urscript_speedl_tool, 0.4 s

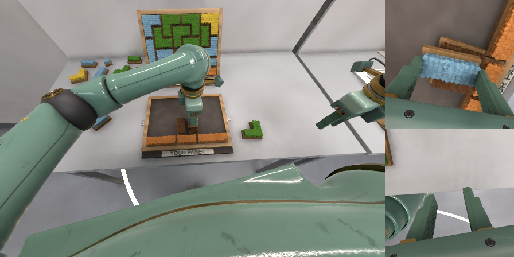R 413 335 203, 0 100 0, 98 0 22, 36. L -1 405 284, 0 100 0, 10 0 -99, 69. Base. Head -14 61. Camera 478, 0 88 48, 100 0 0

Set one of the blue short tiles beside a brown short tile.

speedl(in_tool([0.000, 0.000, 0.000, 0.00, 0.00, 0.00]), a=5) # right
rq_move(172) # right
speedl(in_tool([0.075, 0.031, 0.011, 0.00, -0.02, 0.07]), a=5) # left
rq_move(118) # left
set_base([0.000, 0.000, 0.000])
set_head([0.00, 0.00])
